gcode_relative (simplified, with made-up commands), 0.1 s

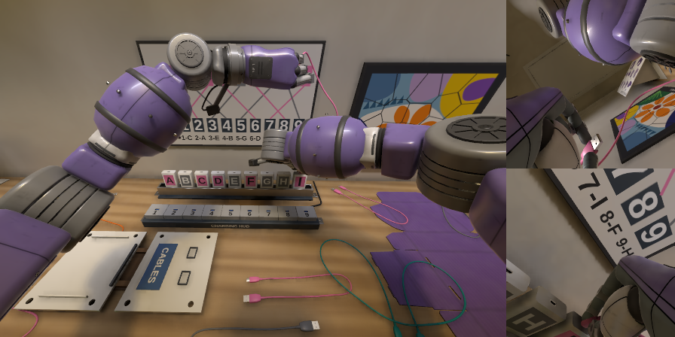R 702 -155 110, 14 -46 -88, 93 -24 27, 0, tips 6 45 121, 17 55 126, 6 45 63, -10 43 56. L 643 -96 399, 79 -61 -5, 61 79 0, 4, tips 17 -34 107, 18 -60 107, 6 -45 63, -10 -43 56. Base. Head 0 33. Camera 199 0 441, 84 0 -54, 0 -100 0

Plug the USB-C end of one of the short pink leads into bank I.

T1 G91 G1 X-0.4 Y0.5 Z1.4 A0.2 B0.7 C0.6 S0.0
T1 M100 (thumb) -1.0 -1.2 1.4
T2 G91 G1 X0.0 Y0.0 Z0.0 A0.0 B0.0 C0.0 S0.0
